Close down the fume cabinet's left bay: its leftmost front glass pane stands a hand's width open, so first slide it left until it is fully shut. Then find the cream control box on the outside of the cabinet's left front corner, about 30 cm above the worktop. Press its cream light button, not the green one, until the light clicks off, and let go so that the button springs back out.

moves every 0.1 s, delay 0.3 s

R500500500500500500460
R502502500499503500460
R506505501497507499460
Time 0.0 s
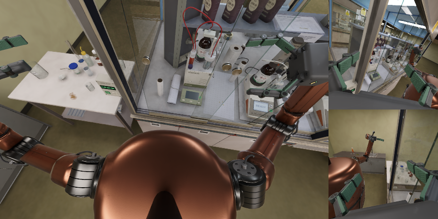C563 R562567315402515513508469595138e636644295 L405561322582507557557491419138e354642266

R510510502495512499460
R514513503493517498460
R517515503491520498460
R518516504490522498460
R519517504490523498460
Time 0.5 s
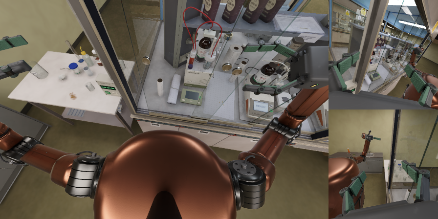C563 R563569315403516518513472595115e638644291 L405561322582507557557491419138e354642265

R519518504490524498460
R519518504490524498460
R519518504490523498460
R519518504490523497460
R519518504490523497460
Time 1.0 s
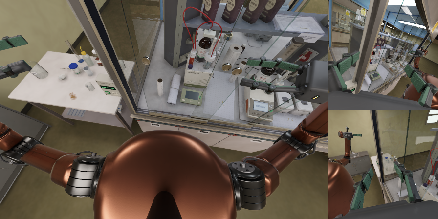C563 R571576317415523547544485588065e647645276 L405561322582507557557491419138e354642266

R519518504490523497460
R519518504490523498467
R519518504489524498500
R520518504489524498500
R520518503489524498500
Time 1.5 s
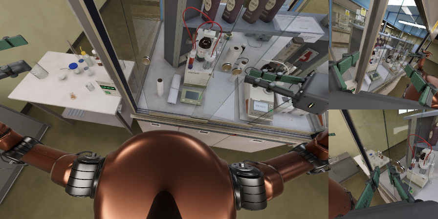C563 R579584319434534568570494571020e653642261 L405561322582507557557491419138e354642266

R520518503490523498500
R519518503490523497500
R519518504490523497500
R520518503490524497500
R520518503490524498500
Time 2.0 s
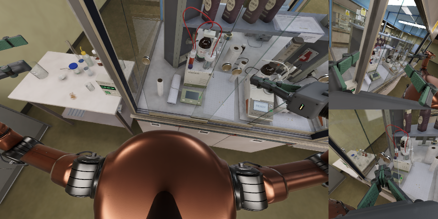C563 R587591321460546579590501545000e657634251 L405561322582507557557491419138e354642266

R519518502490523498500
R517516502491521498500
R515513502492518498500
R512511502494514498500
R508507501496510499500
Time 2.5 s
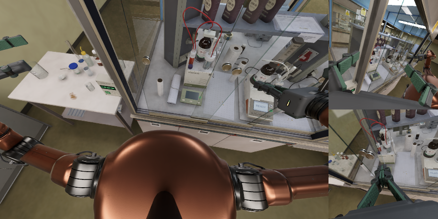C563 R595599322488558580599501513000e659622244 L405561322582507557557491419138e354642266

hold
hold
hold
hold
R501509511 L502513503500498501460
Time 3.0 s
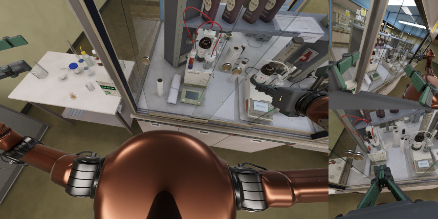C563 R598602323503564577600500496000e659612241 L405561322582507557557491419138e354642266

R501518522 L503528507499497502460
R501525531499499500500 L505546511498495503460
R501525534 L507557515498493504460
R498520530 L508566516497492504460
R493514523 L508570516497492505460
R486507515501500500500 L508572516497492505460
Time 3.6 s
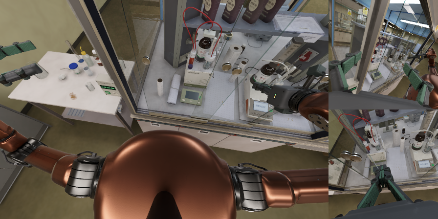C563 R599607328503564577600500496000e659612241 L405568324580509559560491420126e355647264

R479502510 L508572517497492505460
R474500506 L508573517497491505460
R471500505 L508573517497491505460
R465499505 L507573517496491505460
R455499506 L503574518496492505460e536540472
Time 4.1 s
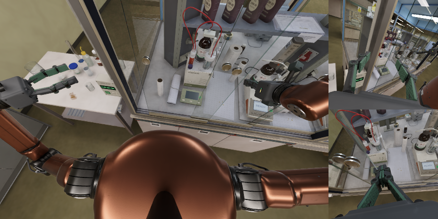C563 R596612337503565576600500497000e659605242 L408593330573515567568492427086e364668256

R448499508 L498575519496492504460e539538472
R446499508 L498575519497492504460e542537472
R449499508 L502574519497491504464
R455499507 L506574518497491505500
R460499506 L507573519496491505500
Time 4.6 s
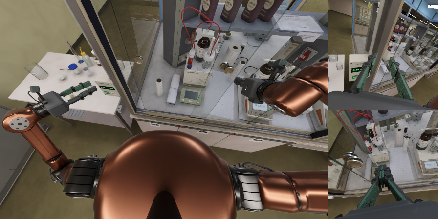C563 R584613340505564576600499495000e648576238 L411626338562523575578495437036e376686245

R464499505 L506573518496492505500
R467499505 L504569518497492504500e543520477
R470499504e483484509 L502563515497493504500e541517481
R474499504e489491511 L502552513498494503500
R478499503e495495511 L501540509498495503500
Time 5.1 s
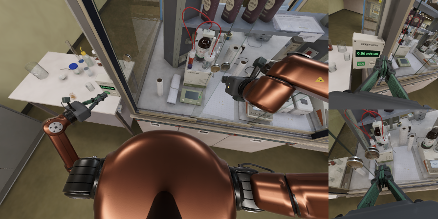C563 R570612342505565576600499494000e630550237 L414655345551529581585498447000e394698233

L500525506
R485499502 L498513503
hold
hold
R488499501
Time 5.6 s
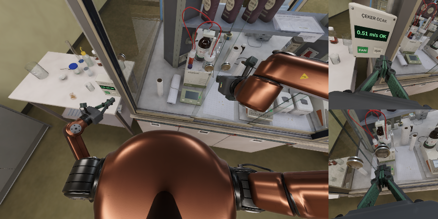C563 R564613342505564576600499494000e625545240 L417675350543534584589500455000e409704227

hold
hold
hold
L495501501
L493502501
hold
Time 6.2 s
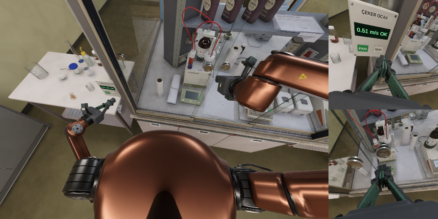C563 R564613342504564576600500495000e625545240 L417676350542534584589500455000e409704226

hold
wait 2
R486499501e499500504
R484499502e499499506
Re498499507
hold
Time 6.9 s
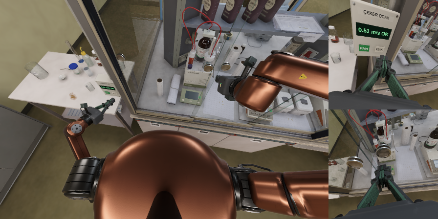C563 R564613342504564576600500495000e625545240 L416676350542534584589500455000e409703226

hold
hold
R495498498 L497502509
R503496493 L498502516
R506488480 L500502522
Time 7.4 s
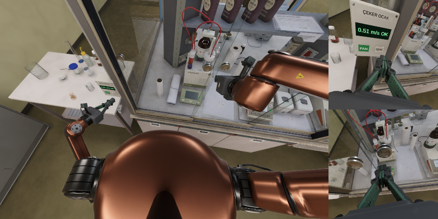C563 R563613343505564576600499494000e624545242 L416676350542534584589501455000e409704226

R508477465500498500540 L502500521
R511469451500499500540 L505499517
R513465446500500500540 L505498514
R510465448500500500540 L503500511
R507468455499500500540 L501501509
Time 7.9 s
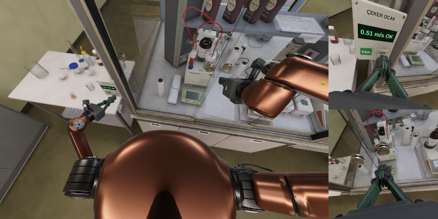C563 R567608335503564577600500496000e635552237 L418677356543534584589500455000e410704231

R504478470499500500540
R502488485499500499540 L499500505
R501496497499500499540
R500499502500500499540
R500500502500500500540
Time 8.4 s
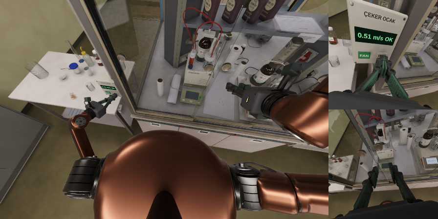C563 R570596318502564577600501497041e647570234 L418677360543534584589500455000e408704236

R500500501500500500540
R500500501500500500540
R500500502500500500540
R500500502500500500540 L499501504
R500501502500500500539 L498501497
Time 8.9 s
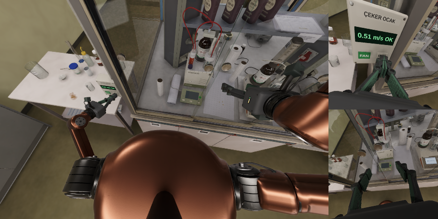C563 R570595317502564577600500497085e647570234 L418677359543534584589500454000e408704236

L497501489500499500540
L493500477500500500540e504500478
L491500467500500500540
L488499460500500500540
R500499499 L488500459500500500540
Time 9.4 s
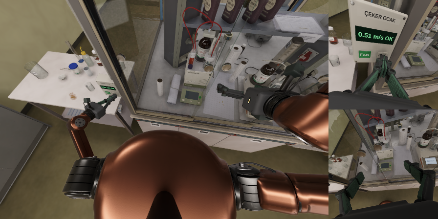C563 R570596317502564577600500497130e647570233 L418677357542534584589500455000e408704233

L488500463500500500540
L490500469500500500540
L491500476500500500540
L494500483500500500540
L497500490500500500540
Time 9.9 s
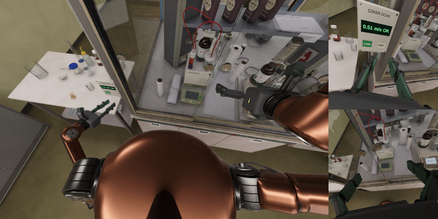C563 R570595317502564577600500497138e647570233 L414677344542534584589500455038e410702220

L499500496500500500540
L500500499500501500540
L500500500500501500540
L500500500500500500540
L500500500500500500538
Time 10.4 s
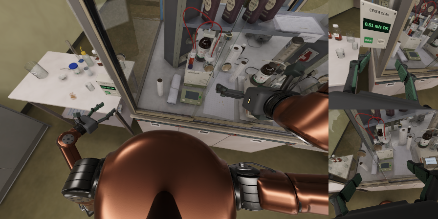C563 R570595317502564577600500497138e647570233 L411677336542534584589500455087e412701213

hold
hold
L502499500e503502503
L503499500
L503499500
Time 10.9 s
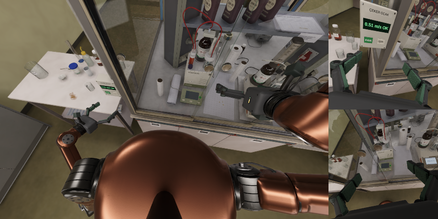C563 R570595317502564577600500497138e647570233 L411677336542534584589500455131e411701213

hold
hold
hold
hold
hold
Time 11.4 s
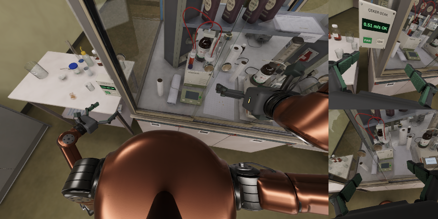C563 R570595317502564577600500497138e647570233 L412676337542534584589500455138e412701214

hold
hold
hold
hold
hold
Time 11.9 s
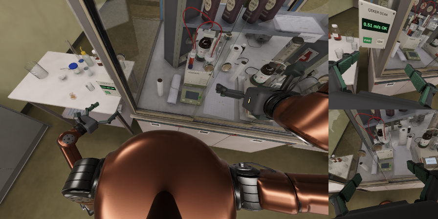C563 R570595317502564577600500497138e647570233 L412676337542534584589500455138e412701214

hold
hold
hold
hold
hold
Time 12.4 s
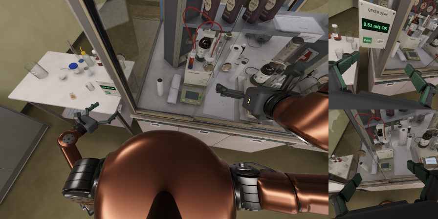C563 R570595317502564577600500497138e647570233 L412676337542534584589500455138e412701214

done
